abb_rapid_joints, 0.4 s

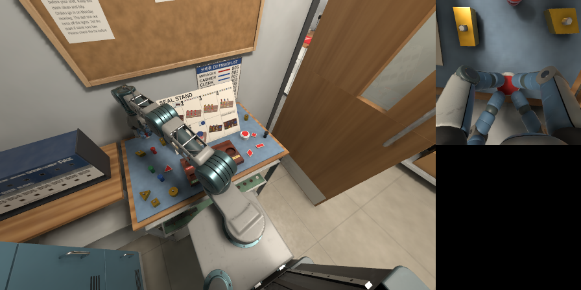R joints -11 -14 62 38 0 79 -30, 715 260 59, 2 1 -100, 57 82 2, 22, tips 0 -21 156, 20 0 156, 0 20 155, -21 0 156. Torso joints 530. Base. Head -26 52. Camera 8 131 695, 55 -27 -79, -44 -90 0
MoveAbsJ [-11.2,-13.7,61.9,37.9,0.1,78.9,-30.3], vmax, fine, tool0;
g_MoveTo 22.2;
Set_thumb [0.0,-21.4,155.5];
Set_index [20.4,0.0,155.5];
Set_middle [0.0,19.8,155.4];
Set_ring [-20.7,0.0,155.8];
Set_torso [530.5];
Set_base [0.0,0.0,0.0];
Set_head [-26.0,52.2];

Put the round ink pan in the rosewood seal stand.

MoveAbsJ [3.8,-35.8,38.6,72.4,0.6,67.7,-24.2], vmax, fine, tool0;
g_MoveTo 7.4;
Set_thumb [0.0,-15.0,152.8];
Set_index [8.4,0.0,149.5];
Set_middle [0.0,7.7,149.4];
Set_ring [-8.7,0.0,149.8];
